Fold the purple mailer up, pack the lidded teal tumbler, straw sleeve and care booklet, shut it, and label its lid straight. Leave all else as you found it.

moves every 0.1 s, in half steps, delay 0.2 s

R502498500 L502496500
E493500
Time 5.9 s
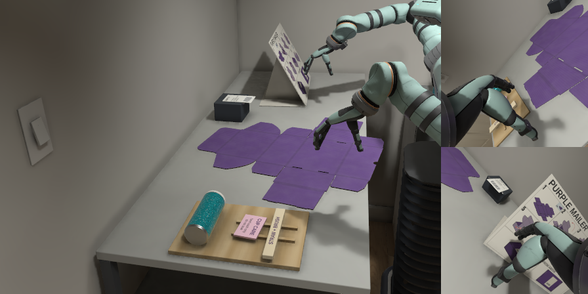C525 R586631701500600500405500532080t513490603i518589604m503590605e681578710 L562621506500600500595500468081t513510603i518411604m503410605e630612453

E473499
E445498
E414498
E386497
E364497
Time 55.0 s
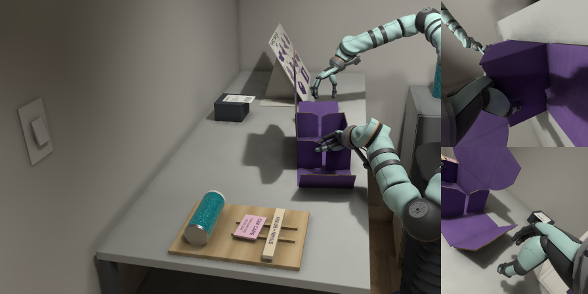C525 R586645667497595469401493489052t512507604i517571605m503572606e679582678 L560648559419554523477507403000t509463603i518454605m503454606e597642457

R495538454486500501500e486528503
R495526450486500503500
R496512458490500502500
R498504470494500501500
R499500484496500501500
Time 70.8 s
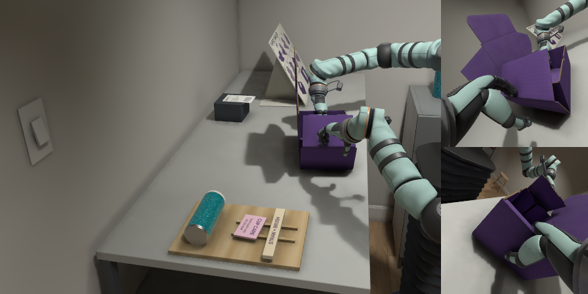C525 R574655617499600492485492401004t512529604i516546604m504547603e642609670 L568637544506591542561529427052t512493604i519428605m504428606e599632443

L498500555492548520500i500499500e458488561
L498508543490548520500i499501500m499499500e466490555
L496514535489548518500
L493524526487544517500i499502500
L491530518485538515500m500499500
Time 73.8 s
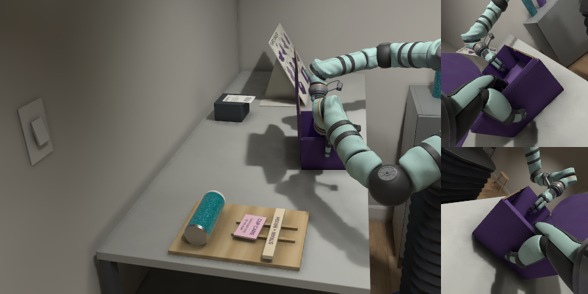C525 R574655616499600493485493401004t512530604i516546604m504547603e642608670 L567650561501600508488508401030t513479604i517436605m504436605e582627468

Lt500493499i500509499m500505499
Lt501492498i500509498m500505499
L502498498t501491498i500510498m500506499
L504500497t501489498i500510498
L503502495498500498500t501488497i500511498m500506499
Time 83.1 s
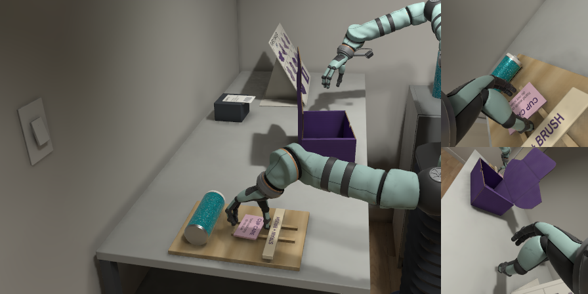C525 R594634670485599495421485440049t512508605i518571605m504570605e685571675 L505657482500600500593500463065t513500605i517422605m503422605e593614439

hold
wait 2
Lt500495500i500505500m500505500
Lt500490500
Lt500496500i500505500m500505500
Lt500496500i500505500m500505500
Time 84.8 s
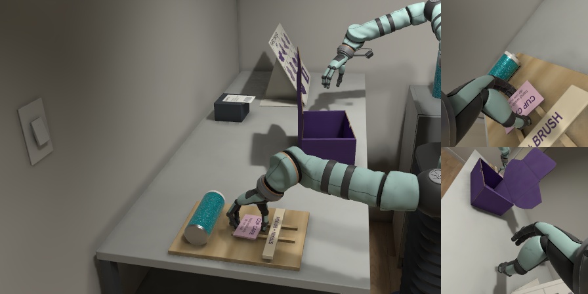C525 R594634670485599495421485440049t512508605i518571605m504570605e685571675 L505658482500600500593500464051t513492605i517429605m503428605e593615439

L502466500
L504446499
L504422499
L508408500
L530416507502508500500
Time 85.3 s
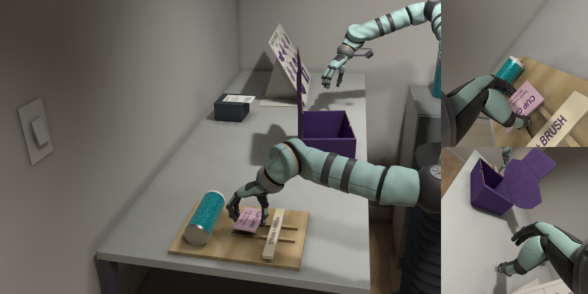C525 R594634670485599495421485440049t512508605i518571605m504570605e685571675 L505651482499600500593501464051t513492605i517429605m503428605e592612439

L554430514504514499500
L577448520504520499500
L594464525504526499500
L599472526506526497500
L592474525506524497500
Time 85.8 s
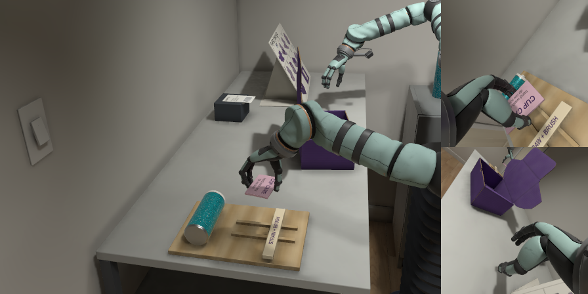C525 R594634670485599495421485440049t512508605i518571605m504570605e685571675 L516631485499600502589502455051t513492605i517429605m503428605e597601432

L571480519504520497500
L545488512504514497500
L521494506
hold
hold
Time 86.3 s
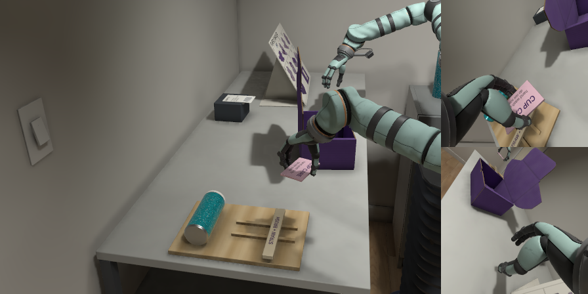C525 R594634670485599495421485440049t512508605i518571605m504570605e685571675 L537625491501600505579502438051t513492605i517429605m503428605e607594424

L504498497
hold
B500500501
B496503511
B490508525
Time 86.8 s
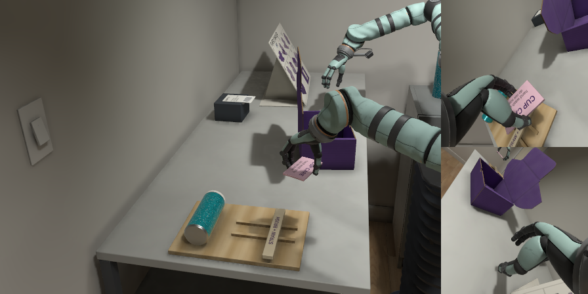C525 R594634670485599495421485440049t512508605i518571605m504570605e685571675 L538625491501600505578502438051t513492605i517429605m503428605e607594423

B487511533
B489510529
B495505515
hold
L493498515498500500500
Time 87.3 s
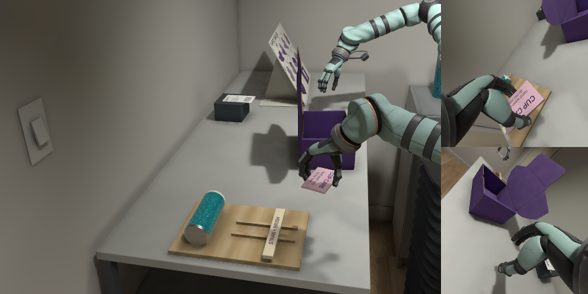C525 R587633657485599494427485434049t512508605i518571605m504570605e678570670 L547625474501600506583503445051t513492605i517429605m503428605e622593413

L497496512
hold
hold
hold
hold
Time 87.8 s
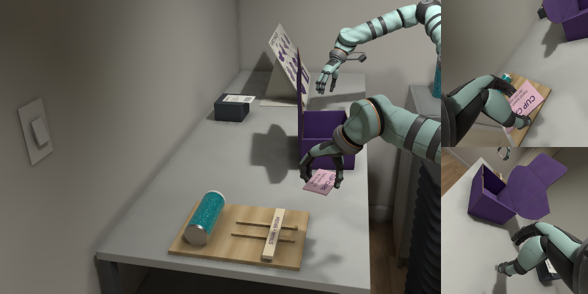C525 R586635658485599493427485433049t512508605i518571605m504570605e677571670 L546625474501600505584502445051t513492605i517429605m503428605e622594413

hold
hold
L510498517500496500500
L521500534498492500500
L536502563498488500500
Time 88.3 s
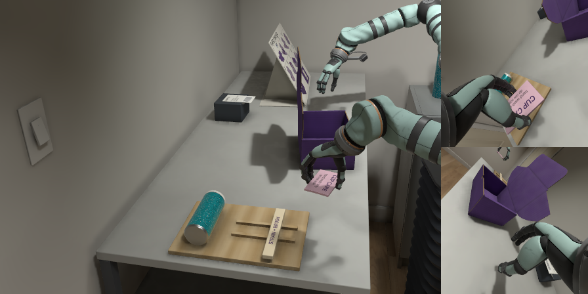C525 R586634657485599494427485433049t512508605i518571605m504570605e677571670 L546625474501600505584503445051t513492605i517429605m503428605e622594413

L547506590498484500500
L552506604496482500500
L552506608496480500500
L551506610498480500500
L547504610500482498500
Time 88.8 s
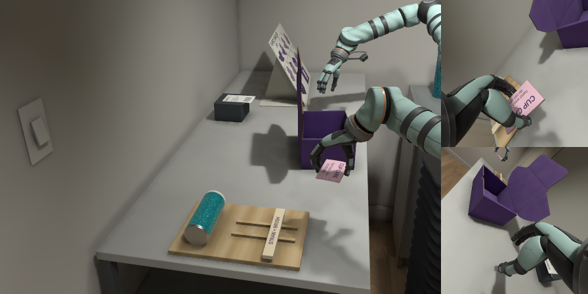C525 R586634657485599494427485433049t512508605i518571605m504570605e677571670 L556627493500600502590501456051t513492605i517429605m503428605e614595418

L535502611500490498500
L523500614500496500500e420510614
L513500617500500500500e433510619
L509498620502504500500e447504620
L509498618502504500500e459502618
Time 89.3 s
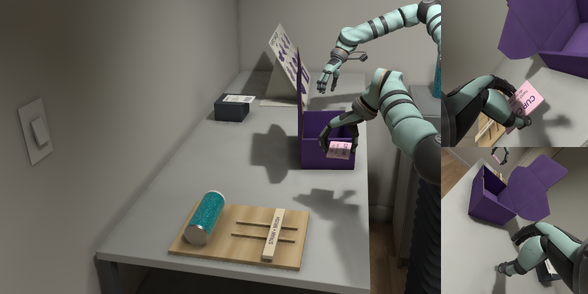C525 R586634657485599494427485433049t512508605i518571605m504570605e677571670 L566629524500600500595500468051t513492605i517429605m503428605e590598443

L507498618502504500500e471504619
L507500618e483504618
L507502616e495504615
L507504614e505506612
L508504606e514508603
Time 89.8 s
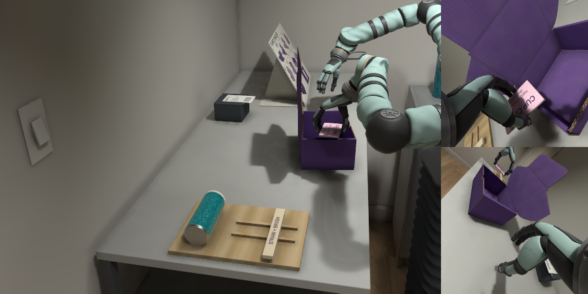C525 R586634657485599494427485433049t512508605i518571605m504570605e677571670 L568630558500600499594500465051t513492605i517429605m503428605e579597477

L505504576
L504500546
L502498520
hold
Lt501493500
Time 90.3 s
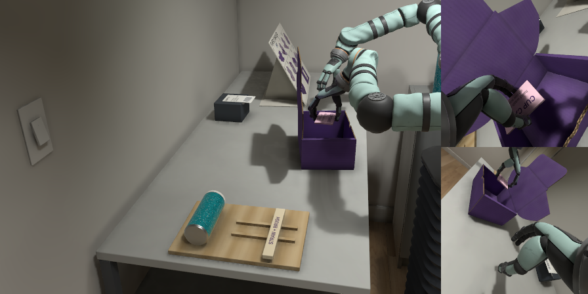C525 R586634657485599494427485433049t512508605i518571605m504570605e677571670 L570631583500600499594500465051t513492605i517429605m503428605e582598501

hold
hold
hold
hold
L502496496
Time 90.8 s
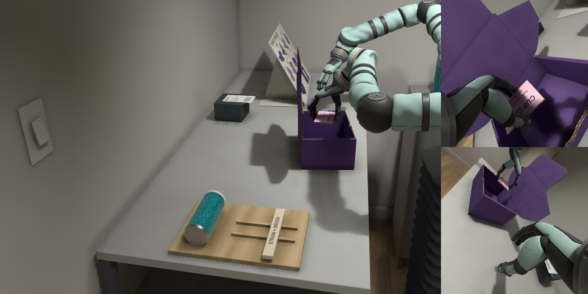C525 R586634657485599494427485433049t512508605i518571605m504570605e677571670 L570631584500600500594500465051t513492605i517429605m503428605e582598502

hold
hold
hold
L502508496500502500500
L500522496
L500542496
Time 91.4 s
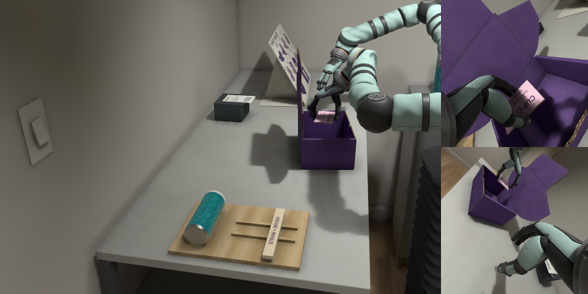C525 R586634657485599494427485433049t512508605i518571605m504570605e677571670 L570632584500600500594500465051t513492605i517429605m503428605e582598501

L501560494
L502570496
L502570498
L502562498
L502554498
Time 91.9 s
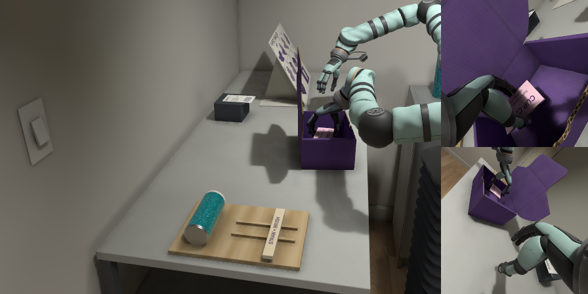C525 R586634657485599494427485433049t512508605i518571605m504570605e677571670 L569647584500600500593500464051t513492605i517429605m503428605e583607500

L502540498
L504526496
L502516496
L502508498
L502502498
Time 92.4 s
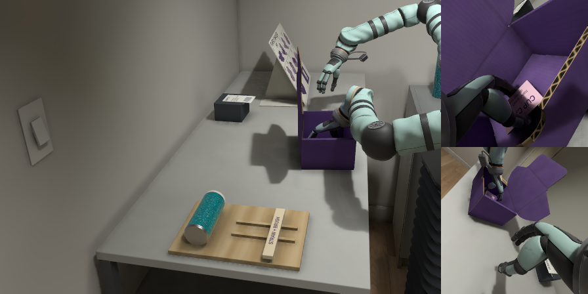C525 R586634657485599494427485433049t512508605i518571605m504570605e677571670 L569660583500600500593500464051t513492605i517429605m503428605e585615500

hold
hold
Lt500497500i500502500m500501500
Lt499500500i500500501m500500501
Lt500501500i500499500m500499500
Lt500501500i500498500m500498500
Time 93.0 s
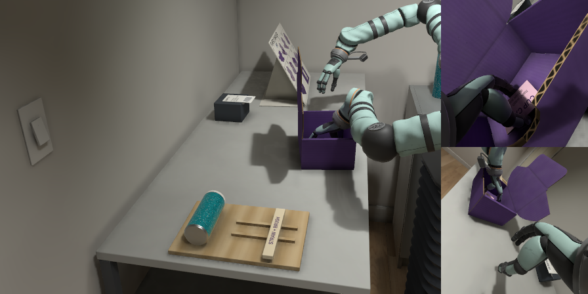C525 R586634657485599494427485433049t512508605i518571605m504570605e677571670 L569661583500600500593500464051t513492605i517429605m503428605e585616499

Lt500502500i500498500m500497500
Lt500503500i500497500m500496500
Lt500504500i500496500m500495500
Lm500495500
Lm500496500
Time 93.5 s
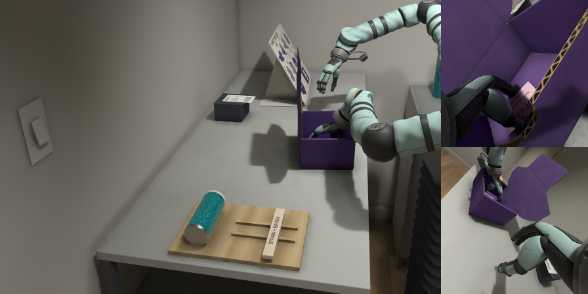C525 R586634657485599494427485433049t512508605i518571605m504570605e677571670 L569661583500600500593500464057t513495605i517426606m503426605e585616499

Lm500497500
L502494498
L502486498
L504468498m500501500
L506444497t500501500m500502500
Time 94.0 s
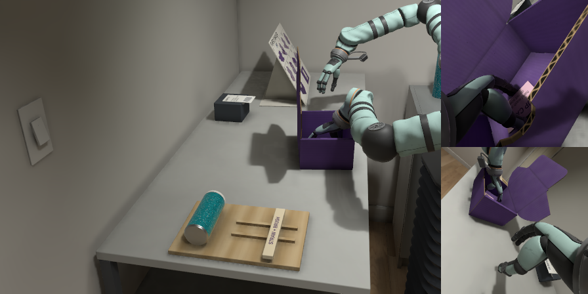C525 R586634657485599494427485433049t512508605i518571605m504570605e677571670 L569661583500600500593500464064t513498605i517423606m503420605e585616499

L510422495
L513404491
L510408473
L503430443
L498454416
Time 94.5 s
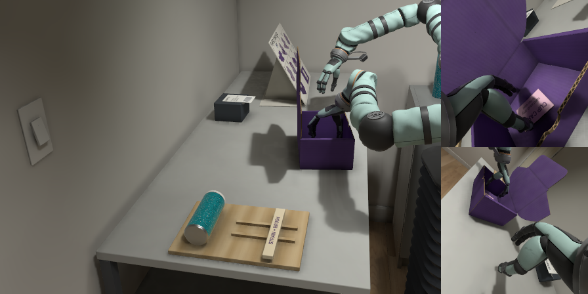C525 R586634657485599494427485433049t512508605i518571605m504570605e677571670 L571644583500600500593500464064t513499605i517423606m503422605e583607499

L494474394
L491484384498498498500
L493488382
L493486384498498500500
L491486382
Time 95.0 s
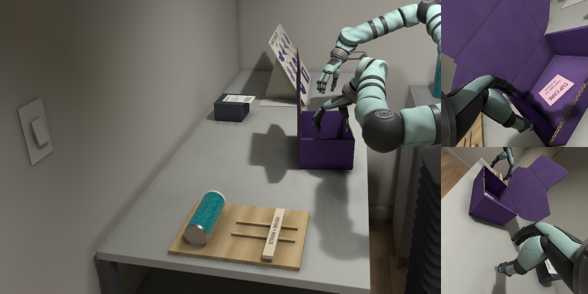C525 R586634657485599494427485433049t512508605i518571605m504570605e677571670 L570632560500600501593501465064t513499605i517423606m503422605e580600477

L485488385e536504388
L476492390500498498500e544510395
L460498395498496498500e548510411
L441502405498496500500
L427506412500496500500
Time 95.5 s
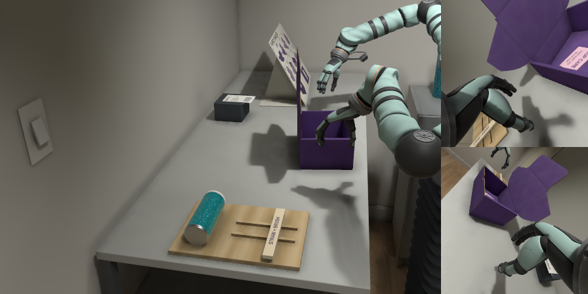C525 R586634657485599494427485433049t512508605i518571605m504570605e677571670 L566630529500600501594501466064t513499605i517423606m503422605e588600446

L422506415500496500500
L422506415498496500500
L422506415498496502500
L424510417500496502500
L426516419500496502500
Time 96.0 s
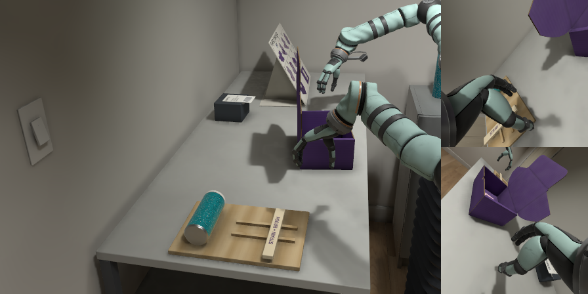C525 R586634657485599494427485433049t512508605i518571605m504570605e677571670 L546631504501600500595499469064t513499605i517423606m503422605e599602430

L428528422498496502500
L431538426498496500500
L444538441500496500500
L464528461
L482514480
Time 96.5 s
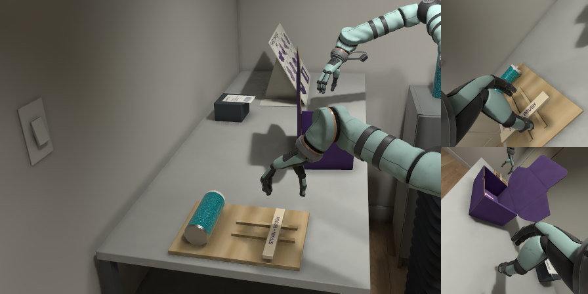C525 R586634657485599494427485433049t512508605i518571605m504570605e677571670 L525638482501600500596499472064t513499605i517423606m503422605e603605428

hold
L502498500
hold
hold
hold
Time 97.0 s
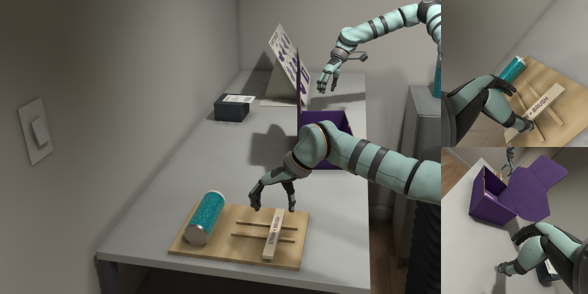C525 R586634657485599494427485433049t512508605i518571605m504570605e677571670 L519642476500600500596500473064t513499605i517423606m503422605e602608428

hold
hold
L502498502
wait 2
L502496498
L502498498t500499500i500501500m500503500
L504504498500498502500t500494500i500507500m500508500
L504512498t500490500i500510500m500512500
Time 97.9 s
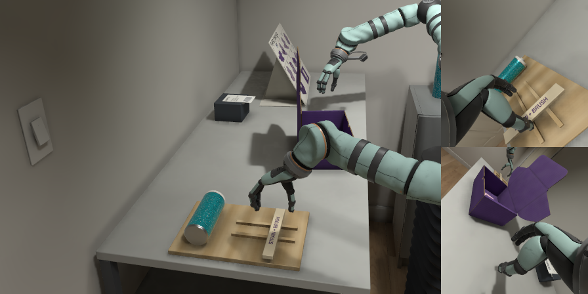C525 R586634657485599494427485433049t512508605i518571605m504570605e677571670 L519642477500600500596500473064t513499605i517423606m503422605e602608429

L504524498t500490500i500510500m500511500
L504534500t500491500i500505500m500505500
L504536500t500498500i500505500m500504500
L504536498t500497500m500502500
L504530498t500500499i500502499
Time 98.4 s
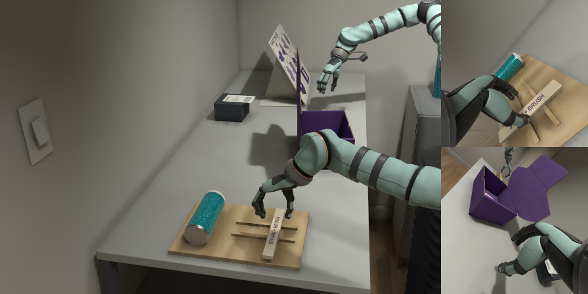C525 R586634657485599494427485433049t512508605i518571605m504570605e677571670 L520648477500600500596500474042t513488605i517433606m503435606e603611428

L502526498t500494499i500504499m500503499
L502518498t500499500i500501500m500501500
L502510500m500499500
Li500499500
Lm500499500
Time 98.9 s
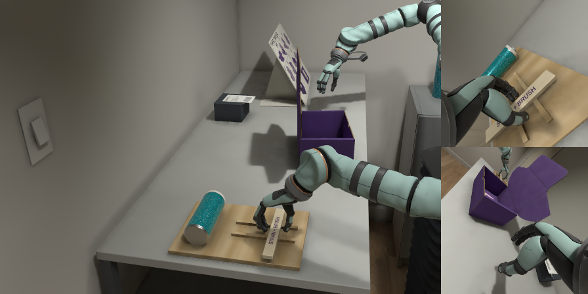C525 R586634657485599494427485433049t512508605i518571605m504570605e677571670 L520657476500600500597500474034t513484604i517438605m503438605e604615429

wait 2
Lt500493500i500505500m500506500
Lt500488500i500511500m500511500
Lt500488500i500511500m500512500
Lt500496499i500502500m500502500
Lt500492498i500502499m500501499
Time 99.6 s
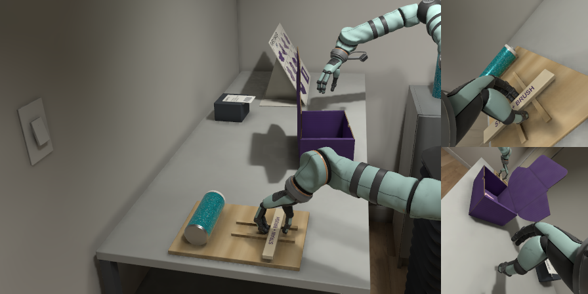C525 R586634657485599494427485433049t512508605i518571605m504570605e677571670 L520657476500600500597500474027t513480605i517441605m503441605e604615429

Lt501490496i500504498m500501498
Lt500491497
Lt500491498i500507499m500505499
Lm500505499
hold
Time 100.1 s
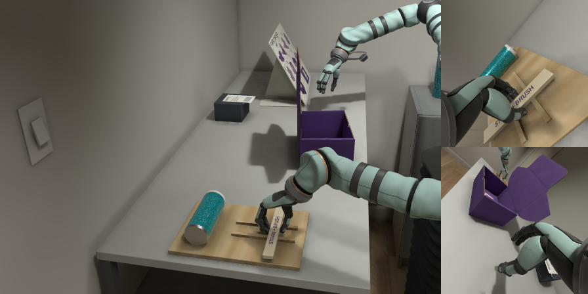C525 R586634657485599494427485433049t512508605i518571605m504570605e677571670 L520657476500600500597500474020t513476604i518444605m503443605e604615429

hold
L502490500
L502480500
L502458498
L504436500
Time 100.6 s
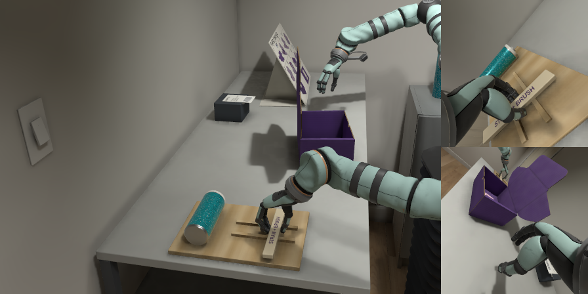C525 R586634657485599494427485433049t512508605i518571605m504570605e677571670 L520657477500600500597500474020t513477605i518445606m503444605e604615429

L508416503
L517406510
L541424530
L567452552
L582474565500502500500
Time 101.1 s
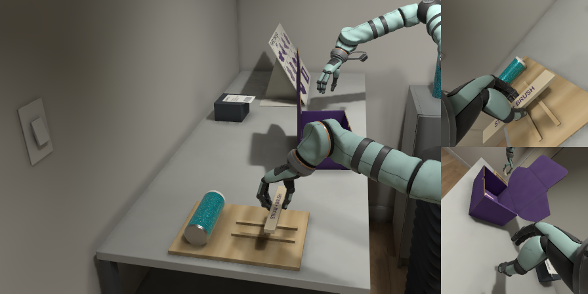C525 R586634657485599494427485433049t512508605i518571605m504570605e677571670 L521639478499600500597501474020t513477605i518445606m503444605e603606427

L591484572500504500500
L596488575
L597490575502504498500
L596490577
L592490578
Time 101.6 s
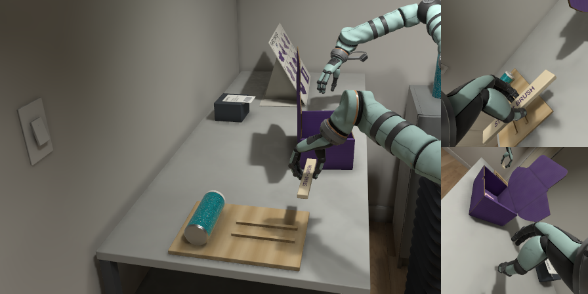C525 R586634657485599494427485433049t512508605i518571605m504570605e677571670 L543631495498600499596501472020t513477605i518445606m503444605e604601425

L572492586
L549494598e436502584
L522496608500498498500e432504605
L503496616500496498500e437500618
L495498619502496500500
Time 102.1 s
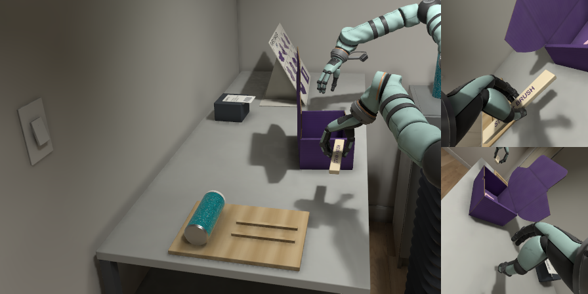C525 R586634657485599494427485433049t512508605i518571605m504570605e677571670 L564630519499600500596501471020t513477605i518445606m503444605e593599438

L495498619502494500500
L497500617t502490498m500503499
L499500619502498502500e487504622
L503502618502498502500e498508623
L507504618e509506618
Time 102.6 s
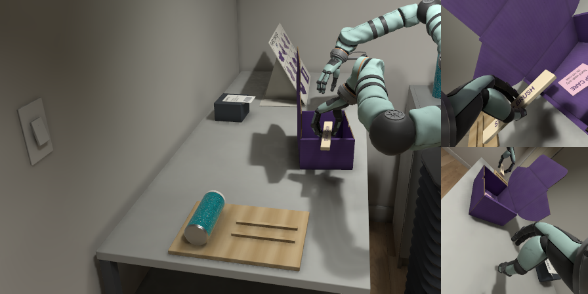C525 R586634657485599494427485433049t512508605i518571605m504570605e677571670 L563630552500600499597500476020t513477605i518445606m503444605e580596473

L507504616e519504615
L508502608e526502606
L507502578e525506578
L505500548
L502500520
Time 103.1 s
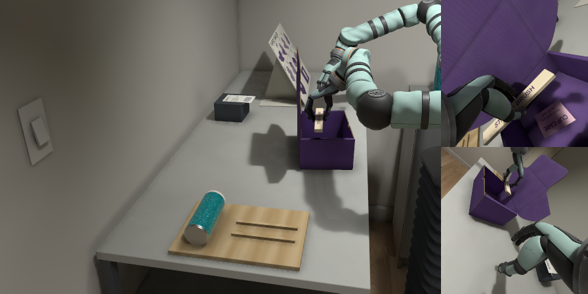C525 R586634657485599494427485433049t512508605i518571605m504570605e677571670 L565631585500600499597500477020t514477605i518445606m503444605e583596505

L500498504t500491498i500506498
hold
hold
hold
hold
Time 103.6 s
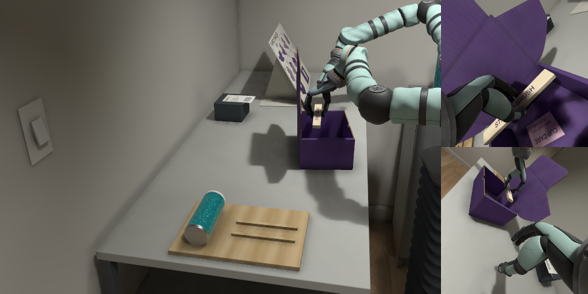C525 R586634657485599494427485433049t512508605i518571605m504570605e677571670 L565632592500600500597500476020t514477605i518445605m503444605e586597512

L502496496
L501496494
hold
hold
hold
L502508498
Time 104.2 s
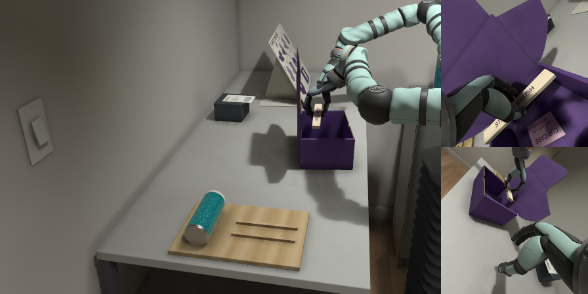C525 R586634657485599494427485433049t512508605i518571605m504570605e677571670 L565632592500600500597500476020t513477605i518445605m503444605e585597511

L500520498
L498540498
L500556498
L500566498
L500568498
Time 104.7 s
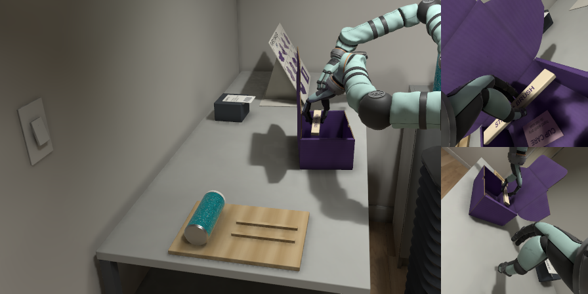C525 R586634657485599494427485433049t512508605i518571605m504570605e677571670 L564639592500600500597500476020t513477605i518445605m503444605e586600511

L502560498
L504548498
L502536496
L502524496
L502514498
